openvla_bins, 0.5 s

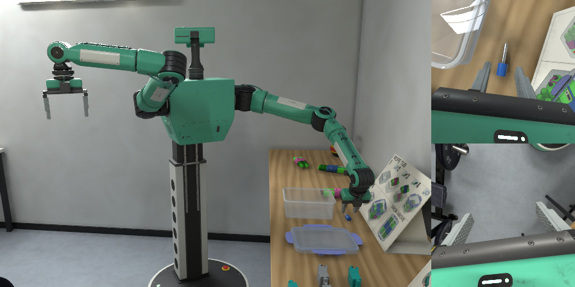R -515 -102 1241, 1 97 23, 92 -10 38, 110. L 578 287 1541, 1 73 68, 100 -2 1, 42. Base. Camera 692, -2 -97 -23

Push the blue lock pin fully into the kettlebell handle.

128 128 128 128 128 128 255 129 152 133 128 128 128 97 128 128 128
